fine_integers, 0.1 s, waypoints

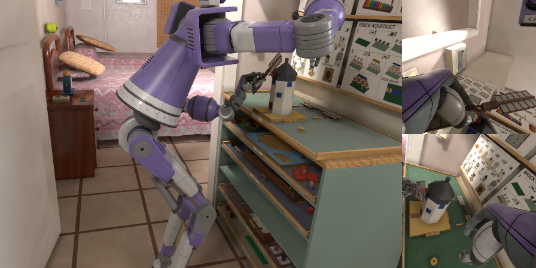R 459 -161 1085, 1 0 -100, 71 70 0, 28, tips 15 25 124, 23 68 125, 6 68 126, -10 40 66. L 385 75 987, 81 -41 41, 0 -70 -71, 3, tips 15 -34 124, 16 -58 125, 7 -45 62, -10 -43 55. Base. Camera -307 -1200 1235, 30 89 -35, 95 -30 5
45873,-16137,108495,12054,28958,37,2788,1511,2536,12441,2349,6841,12545,606,6808,12552,-984,4000,6554,38519,7491,98692,-11904,9684,-23251,252,1505,-3419,12385,1577,-5842,12546,688,-4501,6246,-1000,-4282,5534,0,0,0

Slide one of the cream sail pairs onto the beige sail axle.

45955,-16172,108435,11981,28965,-49,2855,1525,2546,12441,2337,6884,12544,603,6813,12549,-1038,3980,6582,38807,7413,98662,-11895,9467,-23412,0,1615,-4224,12156,1733,-4934,12226,686,-4499,6233,-997,-4243,5556,-72,40,1
